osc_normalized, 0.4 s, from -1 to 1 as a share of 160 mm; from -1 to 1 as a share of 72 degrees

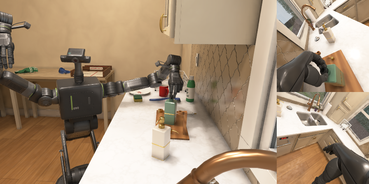R 373 -339 399, 0 0 -100, 100 0 0, 96, tips 15 -12 123, 21 106 124, 4 106 125, -13 107 122, -28 104 102. L 509 453 182, 1 -9 -100, -94 35 -4, 15, tips 16 -33 123, 24 -62 125, 7 -64 125, -10 -41 60, -22 -41 55. Base. Camera 1460 -192 546, -87 40 -29, 41 91 0

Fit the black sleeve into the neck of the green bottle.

[-0.002, -0.001, 0.000, 0.000, 0.000, 0.000, -1.00, 0.000, 0.000, 0.000, 0.000, 0.000, 0.000, 0.000, 0.000, 0.000, 0.000, 0.000, 0.000, 0.000, 0.000, 0.000, -0.008, -0.009, -0.005, 0.091, -0.037, 0.001, 0.76, 0.000, 0.000, 0.000, 0.000, 0.000, 0.000, 0.000, 0.000, 0.000, 0.000, 0.000, 0.000, 0.000, 0.000, 0.000, 0.000, 0.000, 0.000]
